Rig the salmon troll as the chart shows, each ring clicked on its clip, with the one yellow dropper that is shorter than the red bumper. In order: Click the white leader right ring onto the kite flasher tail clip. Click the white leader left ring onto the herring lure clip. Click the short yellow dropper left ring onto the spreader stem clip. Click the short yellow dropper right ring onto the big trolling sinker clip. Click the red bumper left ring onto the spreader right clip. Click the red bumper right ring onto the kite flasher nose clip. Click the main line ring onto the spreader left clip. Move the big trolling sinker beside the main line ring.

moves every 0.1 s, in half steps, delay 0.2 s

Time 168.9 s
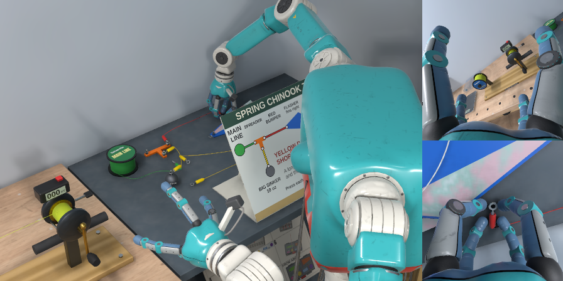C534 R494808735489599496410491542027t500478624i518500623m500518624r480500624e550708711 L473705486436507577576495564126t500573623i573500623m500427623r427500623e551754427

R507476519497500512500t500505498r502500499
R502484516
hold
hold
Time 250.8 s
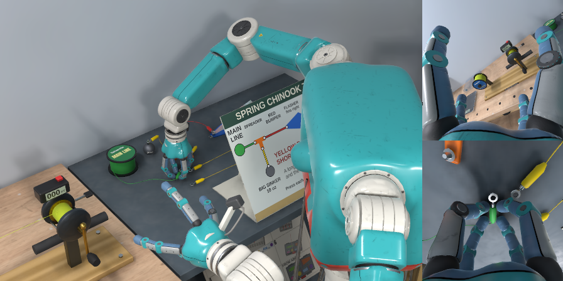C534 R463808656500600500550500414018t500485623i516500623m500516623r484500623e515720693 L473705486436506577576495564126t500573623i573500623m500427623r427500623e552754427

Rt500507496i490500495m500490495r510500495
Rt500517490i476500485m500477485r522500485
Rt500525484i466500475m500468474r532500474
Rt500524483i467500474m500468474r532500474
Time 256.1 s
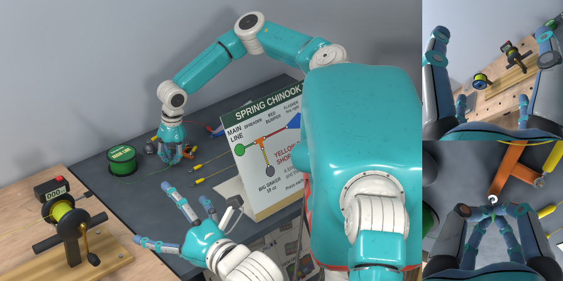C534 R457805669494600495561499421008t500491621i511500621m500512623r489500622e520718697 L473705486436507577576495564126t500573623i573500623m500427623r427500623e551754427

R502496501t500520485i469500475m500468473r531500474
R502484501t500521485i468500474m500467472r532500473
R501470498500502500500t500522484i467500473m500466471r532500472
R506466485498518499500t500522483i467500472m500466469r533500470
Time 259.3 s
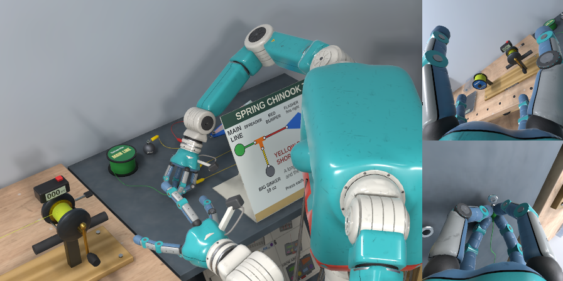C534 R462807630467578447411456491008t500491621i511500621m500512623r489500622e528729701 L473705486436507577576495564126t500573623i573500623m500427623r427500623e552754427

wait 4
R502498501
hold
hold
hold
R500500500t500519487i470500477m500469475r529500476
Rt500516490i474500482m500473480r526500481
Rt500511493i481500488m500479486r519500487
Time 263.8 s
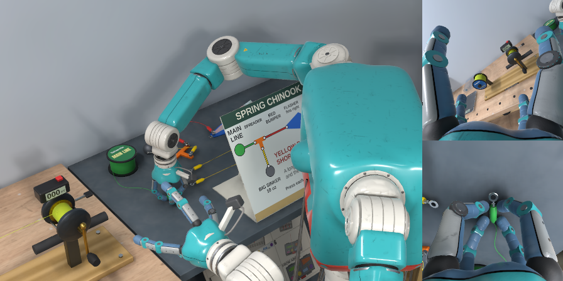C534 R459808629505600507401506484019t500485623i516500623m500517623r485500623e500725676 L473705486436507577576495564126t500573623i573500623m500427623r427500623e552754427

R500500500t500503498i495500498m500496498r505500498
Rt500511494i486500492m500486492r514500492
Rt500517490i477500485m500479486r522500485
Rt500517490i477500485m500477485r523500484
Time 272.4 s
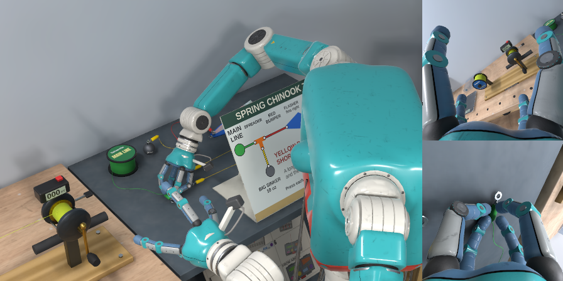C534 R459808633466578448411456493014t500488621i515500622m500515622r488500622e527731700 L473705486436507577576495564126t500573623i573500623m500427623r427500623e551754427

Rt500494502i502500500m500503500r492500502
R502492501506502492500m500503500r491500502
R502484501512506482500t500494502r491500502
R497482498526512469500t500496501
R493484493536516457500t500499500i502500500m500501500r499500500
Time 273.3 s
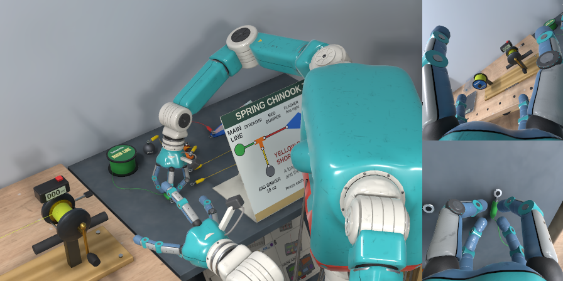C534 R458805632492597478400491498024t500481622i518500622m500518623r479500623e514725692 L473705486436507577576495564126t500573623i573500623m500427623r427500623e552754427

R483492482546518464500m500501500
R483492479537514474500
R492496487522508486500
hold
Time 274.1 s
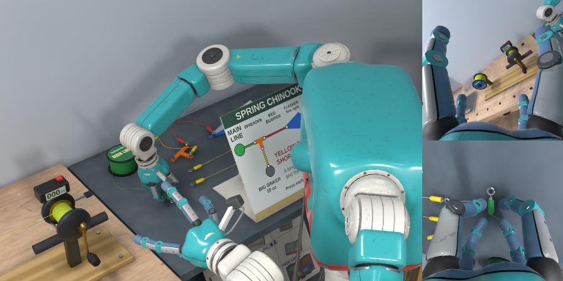C534 R454803629525595518404521519026t500480623i519500623m500520623r480500623e493725662 L473705486436507577576495564126t500573623i573500623m500427623r427500623e552754427

hold
hold
R506506506500494500500
R509514511500488500500
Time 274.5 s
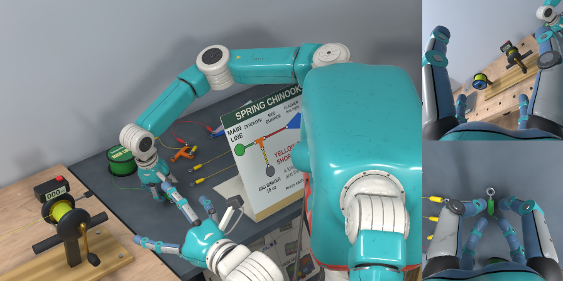C534 R454804629525595518404522519026t500480623i519500623m500520623r480500623e493725662 L473705486436507577576495564126t500573623i573500623m500427623r427500623e552754427

R510518509
R507518507500496500500
R507514504
R505510503
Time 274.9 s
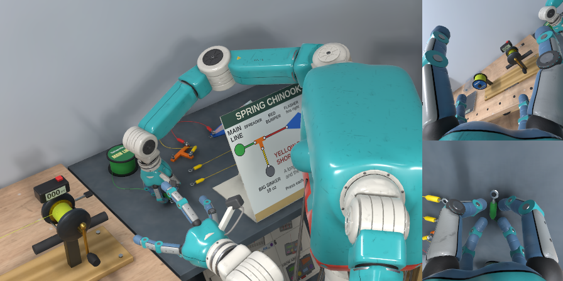C534 R456807630524595519403522514026t500480623i519500623m500520623r480500623e494726663 L473705486436507577576495564126t500573623i573500623m500427623r427500623e552754427

R505510503
Ri502500501m500502501
hold
Ri503500502m500503502
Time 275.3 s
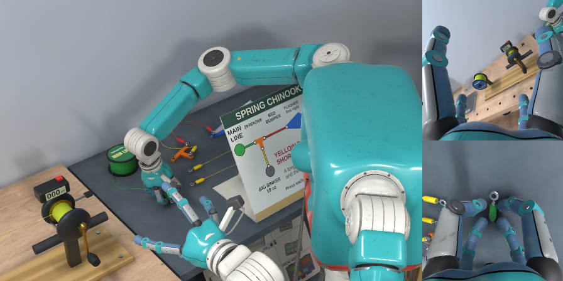C534 R456808631523595519403521513025t500480623i518500622m500518622r480500623e494727663 L473705486436506577576495564126t500573623i573500623m500427623r427500623e552754427

Rt500505500i499500502m500499502r504500500
Rt500506500i498500502m500498502r505500500
Rt500506500i497500501m500497501r505500500
Rt500506500i496500501m500496501r506500500
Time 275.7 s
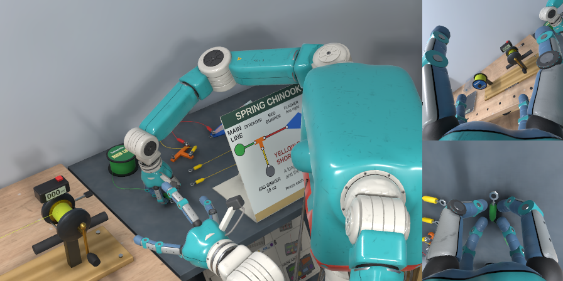C534 R456808631523595519403521513021t500483624i517500622m500517622r482500623e494727663 L473705486436506577576495564126t500573623i573500623m500427623r427500623e552754427

Rt500506500i496500501m500496501r506500500
Rt500501500i502500501m500497501r504500500
Rt500505497i497500498m500497498r506500497
Rt500508495i492500496m500493496r510500494
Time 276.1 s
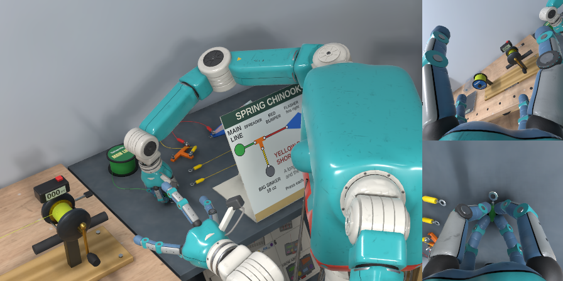C534 R456808631523595519403521513011t500488624i512500623m500512623r486500624e494727663 L473705486436506577576495564126t500573623i573500623m500427623r427500623e552754427

Rt500508496
Ri491500496m500492496
Rt500508496i490500495m500491495r510500495
Rt500509495i489500494m500490494r511500494
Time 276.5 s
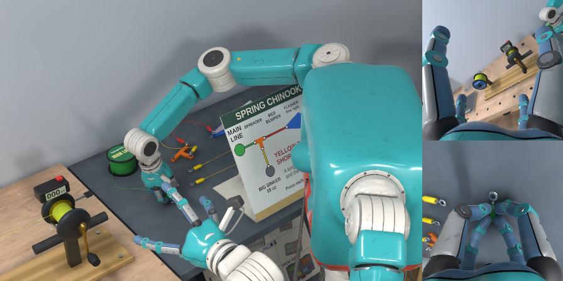C534 R456808631524595519403521513009t500489623i512500622m500511622r488500623e494727663 L473705486436506577576495564126t500573623i573500623m500427623r427500623e552754427

Ri487500494m500488494r512500494
R505506503499500502500t500510495i486500493m501487493r513500493
R507500504489498509500t500511494i485500492m501486492r515500492
R509494508477494520500t500512494i484500491m501484491r516500491
R510494509465490534500t500512493i483500490m501483490r517500490
R510494509455488545500t500513493i481500489m501482489r518500490
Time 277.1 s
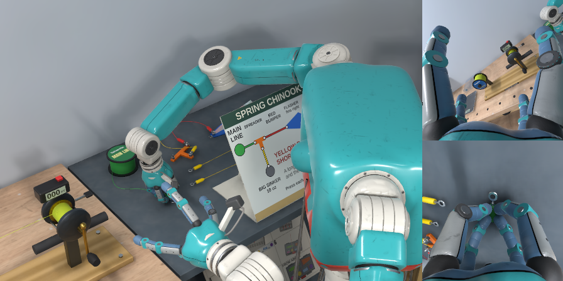C534 R456808631521597516402519512009t500489623i512500622m500511622r488500623e495727666 L473705486436506577576495564126t500573623i573500623m500427623r427500623e552754427

R510496509451486551500t500513492i480500487m501481487r519500488
R509498508453486552500t500514491i479500486m501479486r520500487e585502589
R508500506461488544500t500515491i478500485m501478485r521500486
R507502504472492531500t500511494i482500489m501482489r517500490
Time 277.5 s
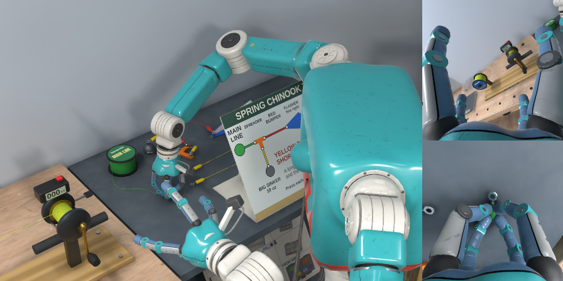C534 R457808632490599486400490502008t500490623i512500622m500511622r489500623e509725687 L473705486436506577576495564126t500573623i573500623m500427623r427500623e552754427

R503502502485496519500t500504498i494500497m500494497r506500497
Rt500499500i501500500m500501500r499500500
Rt500498500i502500500m500502500r498500500
Rt500496500i503500500m500503500r496500500
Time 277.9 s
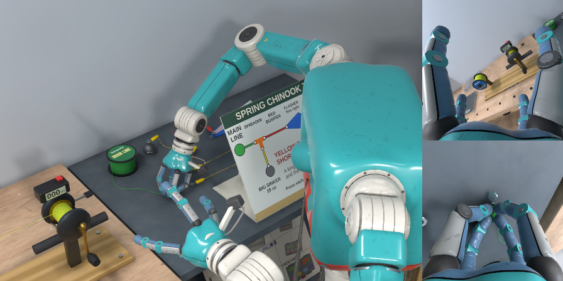C534 R458808632468588465406466500008t500490622i512500622m500511622r489500623e521727697 L473705486436506577576495564126t500573623i573500623m500427623r427500623e552754427

Rt500495500i504500500m500504500r495500500
Rt500492501i505500500r493500501
Rt500491502i503500500m500503500r493500501
Rt500491503m500502501r493500502
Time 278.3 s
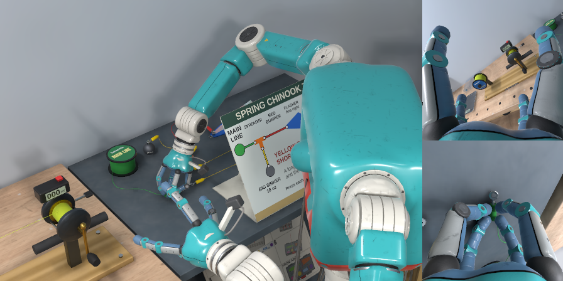C534 R458808632468588464406466500013t500488621i515500623m500515622r487500622e521727697 L473705486436506577576495564126t500573623i573500623m500427623r427500623e552754427

Rt500491503r493500502
hold
Rt500491503r494500502
R504502501t500490504i502500501m500502500r493500503
R504494501508500491500t500489504r492500503
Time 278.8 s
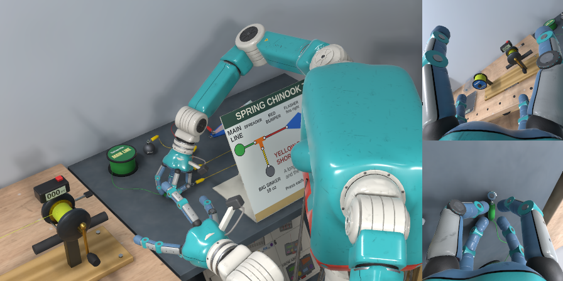C534 R457807632468588464406465500021t500484621i518500623m500518623r482500622e521727697 L473705486436506577576495564126t500573623i573500623m500427623r427500623e552754427

R502488501518500481500
R498486496533500469500i501500500r496500501
R494486491548500458500r503500499
R490486486554502452500t500505499r505500499
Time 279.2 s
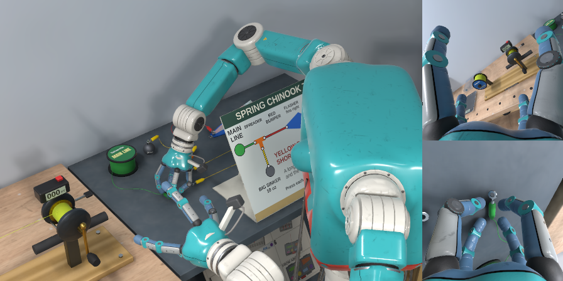C534 R458806633474591470404472498030t500476625i519500623m500519623r476500625e518725695 L473705486436507577576495564126t500573623i573500623m500427623r427500623e552754427

R488486485555502450500t500507498r504500499
R488488482548500458500r503500499
R488490482537498470500
R493494488521500483500
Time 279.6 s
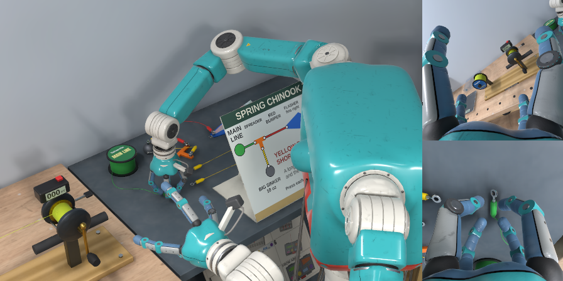C534 R457805631506600506400506494029t500477624i520500623m500520623r479500624e501723677 L473705486436507577576495564126t500573623i573500623m500427623r427500623e552754427

hold
hold
hold
R504506505500498500500
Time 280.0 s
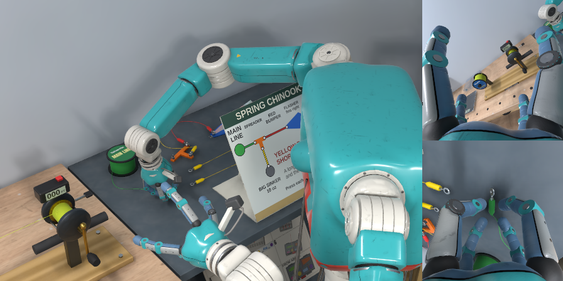C534 R455803629521595523402522497027t500479624i520500623m500520623r480500623e494724663 L473705486436507577576495564126t500573623i573500623m500427623r427500623e552754427

R505516511
R505520511
R504516508
R505512503
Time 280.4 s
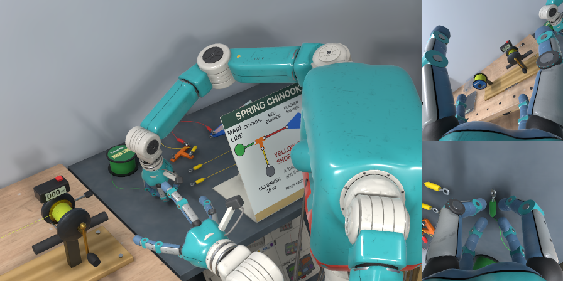C534 R456805630520595523403522496027t500479624i520500623m500520623r480500623e494725664 L473705486436507577576495564126t500573623i573500623m500427623r427500623e552754427

R503510502
hold
R505508503m500502501
Ri502500501
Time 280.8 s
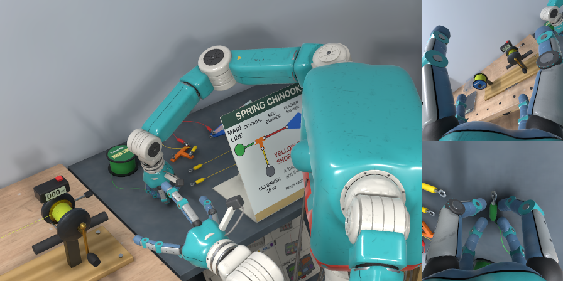C534 R456808631520595523402521496026t500479624i519500622m500519623r480500623e494726664 L473705486436506577576495564126t500573623i573500623m500427623r427500623e552754427

hold
Rt500505500i498500501m500498501r504500500
Rt500506500i497500501m500497501r505500500
Rt500506500i497500501m500497501r505500500
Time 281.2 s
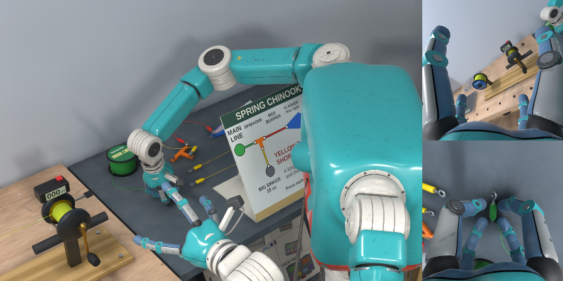C534 R456808631520595523402521496026t500479624i518500622m500518622r480500623e494726664 L473705486436506577576495564126t500573623i573500623m500427623r427500623e552754427

Rt500506500i497500501m500497501r506500500
Rt500506500i497500501m500497501r506500500
Rt500501500i499500501m500497501r506500500
Rt500505497i497500498m500496498r506500497
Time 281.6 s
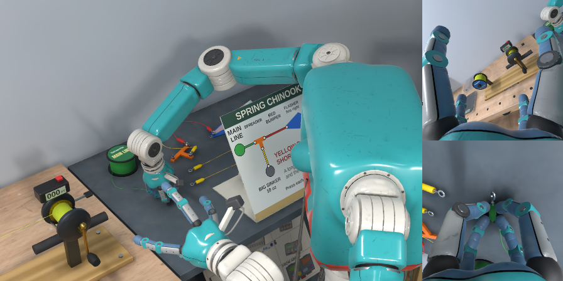C534 R456808631520595523402521496014t500486624i514500622m500514622r485500624e495727664 L473705486436506577576495564126t500573623i573500623m500427623r427500623e552754427

Rt500508495i493500496m500493496r509500494
hold
Ri492500496m500493496
Ri491500496m500491496r509500496
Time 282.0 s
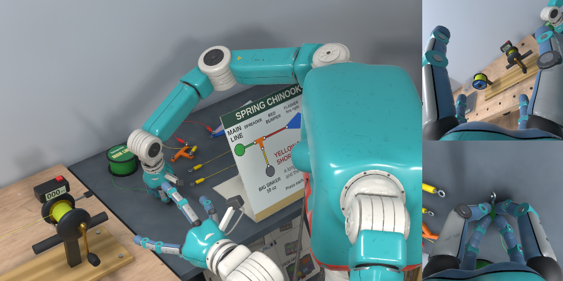C534 R456808631520595523402521496010t500489623i513500622m500512622r488500623e494727664 L473705486436506577576495564126t500573623i573500623m500427623r427500623e552754427

Rt500508496i490500495m500490495r510500495
Ri488500494m500489494r512500494
R505504503499500502500t500509495i487500493m500487493r513500493
R507498504489500509500t500510494i486500492m501486492r514500492e510490528
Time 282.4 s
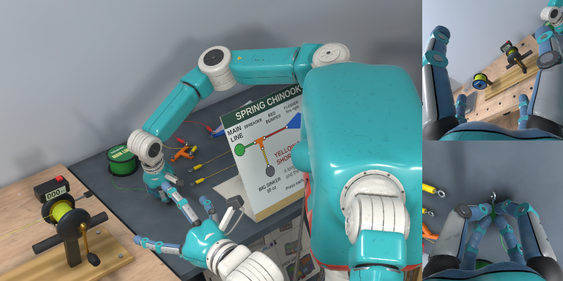C534 R456808631520595523402521496010t500489623i512500622m500512622r489500623e494727664 L473705486436506577576495564126t500573623i573500623m500427623r427500623e552754427

R507494507477500520500t500511494i485500491m501485491r515500491e526480561
R509492508463500533500t500511494i484500490m501483490r516500490
R509492508453500541500i482500489m501482489r517500489
R507494507448500545500t500512493i481501488m501481488r518501488
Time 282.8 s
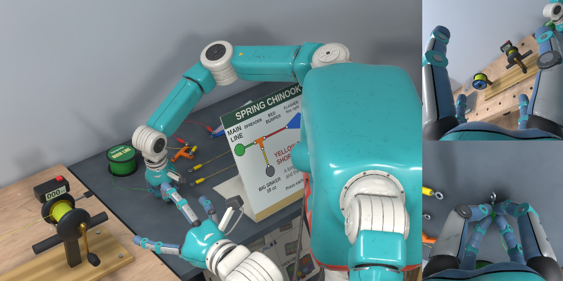C534 R457808632512598515401513494009t500490622i512500622m500512622r489500623e497724670 L473705486436507577576495564126t500573623i573500623m500427623r427500623e552754427

R507500507448500545500t500513493i480501488m501480487r520501488
R506502506455500537500t500514492i479501486m501479486r521501487
R504502505468500529500t500511494i483501490m501483490r516501491
R502502501482500517500t500503498i494500497m500494497r506500497
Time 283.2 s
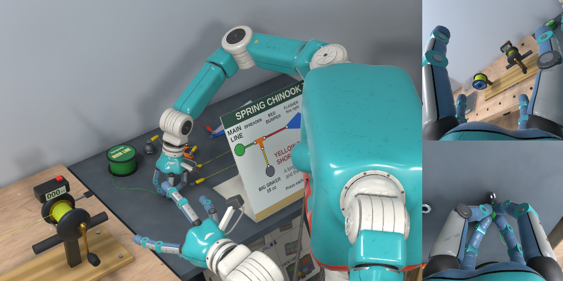C534 R457808633481596479402480496008t500490622i512500622m500512622r489500622e513725691 L473705486436507577576495564126t500573623i573500623m500427623r427500623e551754427

Rt500499500i501500500m500501500r499500500
Rt500497500i502500500m500502500r498500500
Rt500496500i503500500m500503500r496500500
Rt500496501i504500500m500504500r496500500
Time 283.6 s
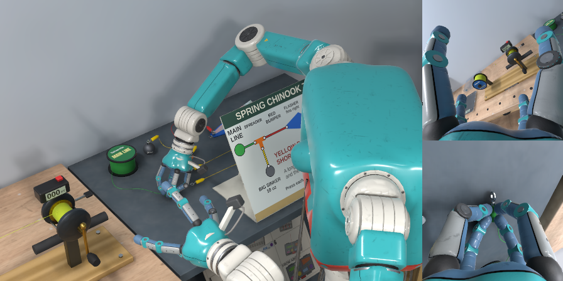C534 R457808633469588464406466500010t500490622i513500622m500513622r489500623e521727697 L473705486436506577576495564126t500573623i573500623m500427623r427500623e551754427

Rt500495501m500502500r495500501
Ri501500500r495500501
Rt500495502i499500500
Rt500495502r495500501
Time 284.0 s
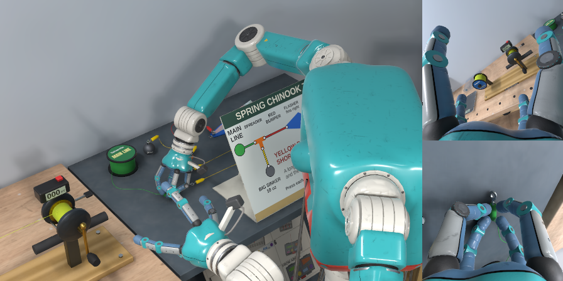C534 R457808633469588464406466500015t500488621i516500622m500516622r487500622e521727696 L473705486436506577576495564126t500573623i573500623m500427623r427500623e552754427

Rt500495502
Rt500494502
R504500501502500497500t500491502i502500500m500502500r493500502
R504492501510500492500t500490503i503500501m500503501r492500503
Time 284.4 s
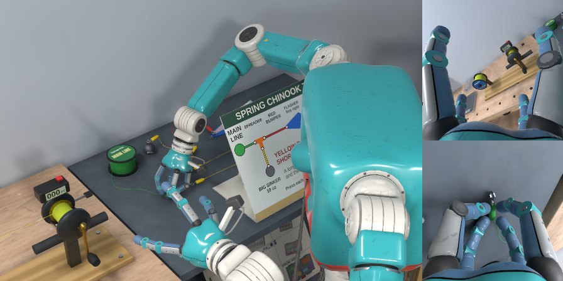C534 R457808633469588464406466500016t500487621i516500622m500516622r484500621e520727696 L473705486436507577576495564126t500573623i573500623m500427623r427500623e552754427

R503484499518500483500t500490503i503500501
R496482495533500469500t500492502i503500500r496500501
R491484492547500459500t500499500i502500500m500502500r501500499
R492486487554500452500t500504499r503500499
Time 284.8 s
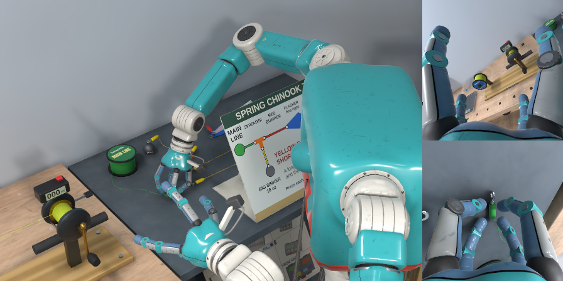C534 R458806633474592470404472498027t500478624i518500623m500518623r478500624e518725695 L473705486436507577576495564126t500573623i573500623m500427623r427500623e552754427

R490488486554500452500t500505499m500501500
R490490483547500459500
R488492482537500470500
R493494488521500483500
